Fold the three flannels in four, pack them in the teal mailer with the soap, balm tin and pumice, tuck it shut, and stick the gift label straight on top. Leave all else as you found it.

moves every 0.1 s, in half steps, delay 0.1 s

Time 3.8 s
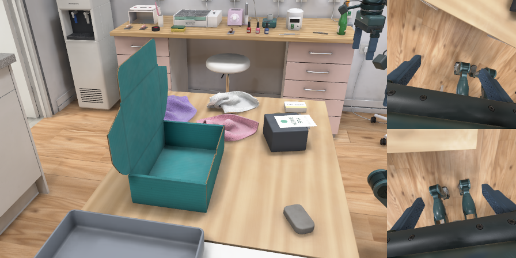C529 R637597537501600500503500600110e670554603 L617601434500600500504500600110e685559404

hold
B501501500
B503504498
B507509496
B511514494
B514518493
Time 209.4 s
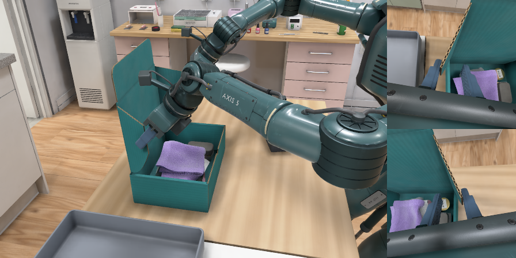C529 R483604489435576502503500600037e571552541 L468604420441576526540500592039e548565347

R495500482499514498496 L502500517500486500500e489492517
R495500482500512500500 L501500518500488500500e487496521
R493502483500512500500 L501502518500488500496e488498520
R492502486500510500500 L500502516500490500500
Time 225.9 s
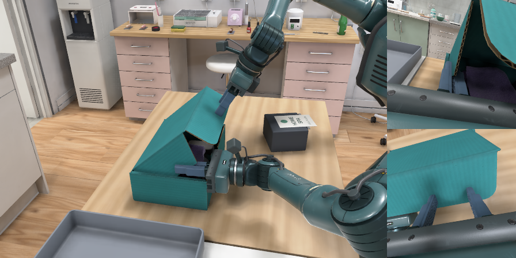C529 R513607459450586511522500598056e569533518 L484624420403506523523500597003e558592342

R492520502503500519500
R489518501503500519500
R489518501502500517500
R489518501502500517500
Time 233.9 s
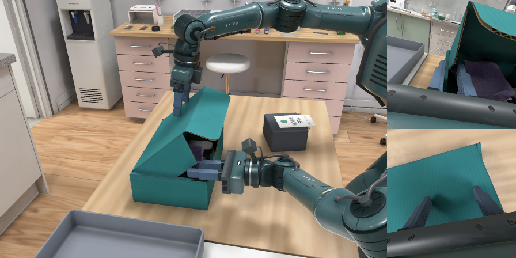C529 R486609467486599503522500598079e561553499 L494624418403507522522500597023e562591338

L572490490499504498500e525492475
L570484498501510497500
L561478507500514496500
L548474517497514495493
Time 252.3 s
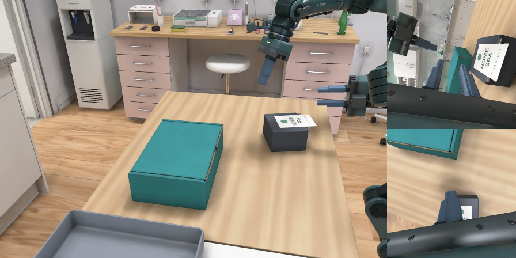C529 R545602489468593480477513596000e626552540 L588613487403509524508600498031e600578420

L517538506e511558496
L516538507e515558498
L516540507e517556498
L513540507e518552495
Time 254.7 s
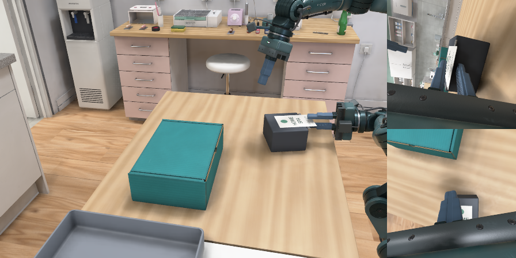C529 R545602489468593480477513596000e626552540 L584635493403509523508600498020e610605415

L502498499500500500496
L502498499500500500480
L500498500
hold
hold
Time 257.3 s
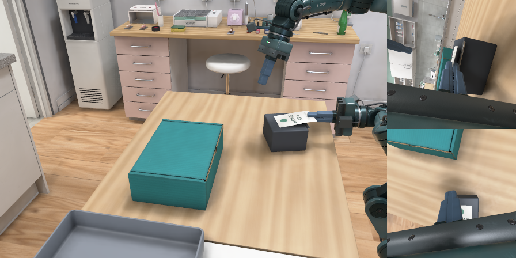C529 R545602489468593480477513596000e626552540 L584631493403509524508600498000e609603414

L497488499
L496486500
L496486502e492486502
L496486500
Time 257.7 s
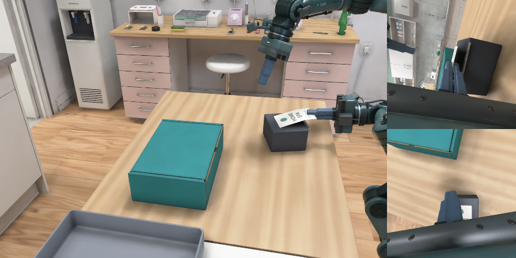C529 R545602489468593480477513596000e626552540 L583628493403509524508600498000e608601414

L496484500
L495482498
L496480500
L496480500
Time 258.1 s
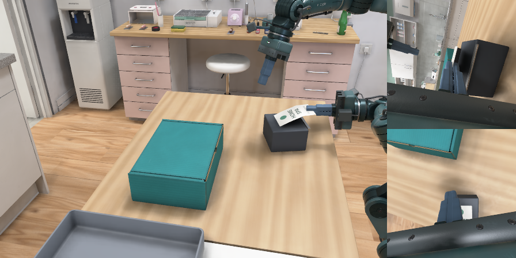C529 R545602489468593480477513596000e626552540 L582625493403509524508600498000e607599413

L496478500
L497478499
L500476500
L498476501
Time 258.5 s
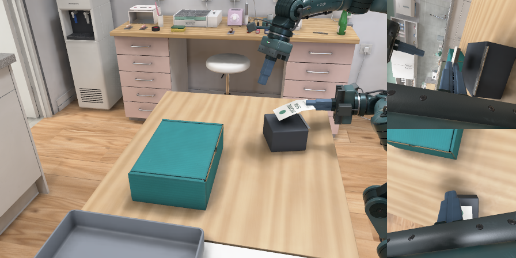C529 R545602489468593480477513596000e626552540 L581620493403509524508600498000e606597412

L497474499
L497474499
L500474500
L500474500
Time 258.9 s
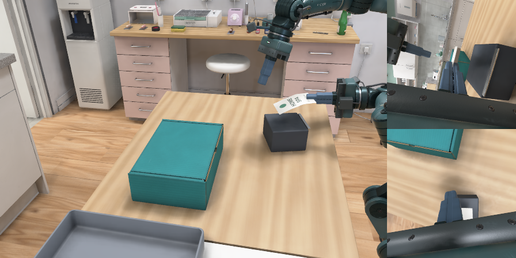C529 R545602489468593480477513596000e626552540 L581615493403509524508600498000e605595412

L500476500e494484501
L498480501e494484501
L500484500
L500490500
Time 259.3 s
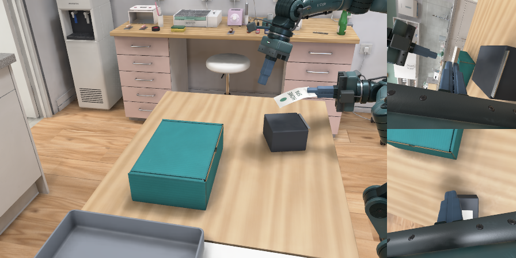C529 R545602489468593480477513596000e626552540 L581609493403509524508600498000e604592412

hold
hold
B501501500
B505504500
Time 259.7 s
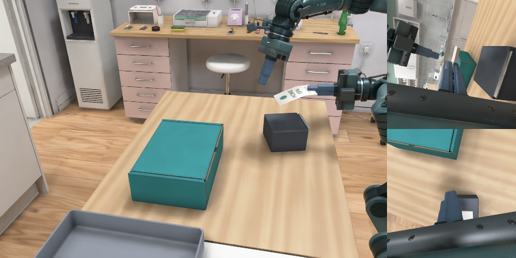C529 R545602489468593480477513596000e626552540 L581608493403509524508600498000e604592412

B513509500
B522515500
B530521500
B537527500
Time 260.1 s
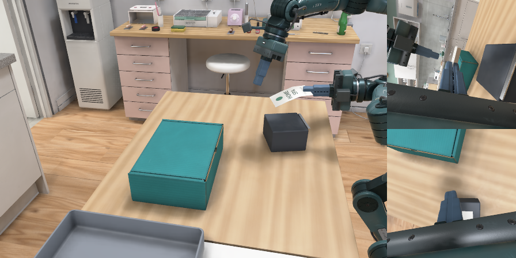C529 R540602487468593480477513596000e621552538 L575608491403508524508600498000e598592410

B543531500
B547534500
B549535500
B549535500
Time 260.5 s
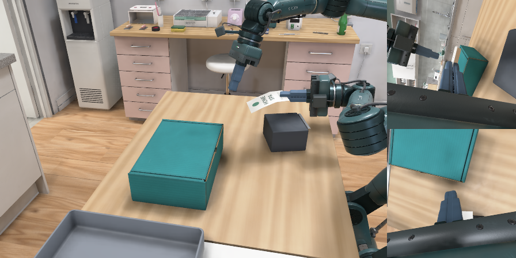C529 R519602479468593480477513596000e601552530 L555608482403509524508600498000e578592401

B548534501
B545532501
B540529500
B534525500
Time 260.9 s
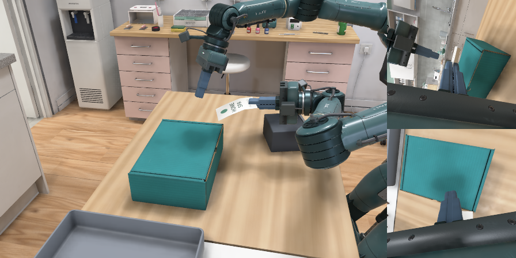C529 R496602468469593480477513596000e577552520 L531609472403509524508600498000e555592391

B527519500
B519513500
B509506500
hold
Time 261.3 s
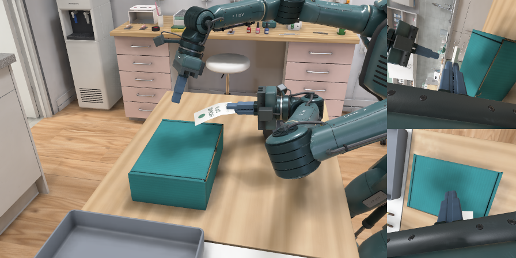C529 R482602463469593480477513596000e563552514 L517609466403509524509600498000e541592385

hold
hold
hold
hold
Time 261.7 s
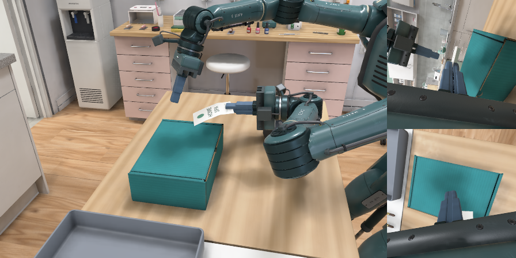C529 R482602463468593480477513596000e563552514 L517608466403508524508600498000e540592385

hold
R499500498 L489502492500504500500
R496502497 L477504483501508497500
R494502494 L470504478501510497500
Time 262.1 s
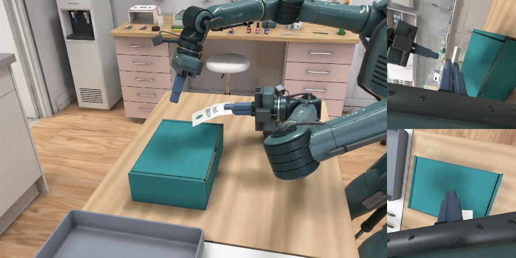C529 R481602462468593480477513596000e563552513 L516609465404509525508600498000e540591384

R493502495 L467504477501512497500
R493502495 L465506478501514497500
R494504494 L467508477501512497500
R493506492 L468508479501510497500
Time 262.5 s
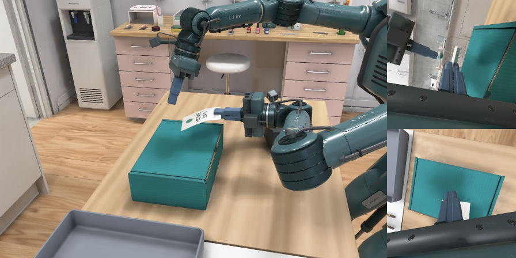C529 R480603461468593480477513596000e562552511 L508610460407511534510599498000e541587372

R492508493 L470508482501510497500
R493510492 L472510483499510498500
R492514493 L475512484499508498500
R491516491 L476514486502508499500e505484477
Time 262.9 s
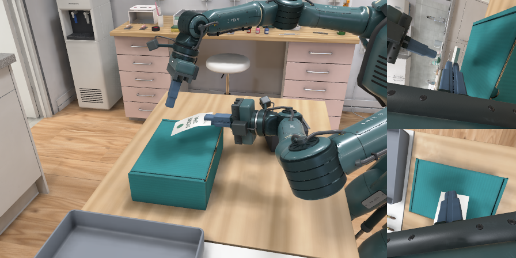C529 R478604460468593480477513596000e562554508 L502612456409512540512599497000e543585363

R491518489 L477516488502508499500e506488478
R491518491 L477516488499508498500
R491520491 L478518489499506498500
R491520491 L481516490499506498500
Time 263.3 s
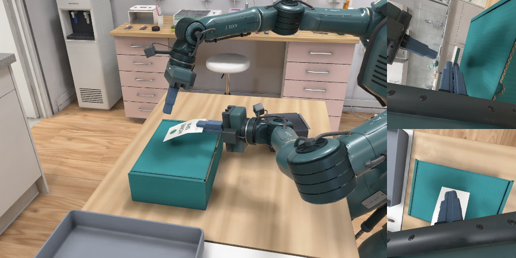C529 R476608458468593480477513596000e561557503 L497615454412513545513599497000e545582358

R492518490 L484516491501506497500
R493516492 L486514492
R496514493 L490514494500502500500
R496508497 L494508497
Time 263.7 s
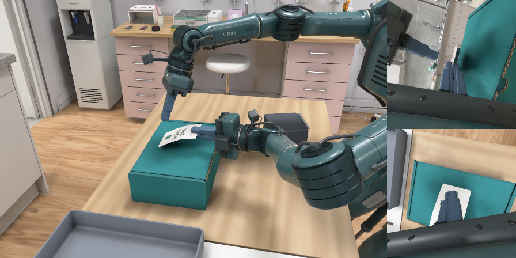C529 R475612456468593480477513596000e561560498 L494618452414513548514599497000e546583356

hold
hold
hold
hold
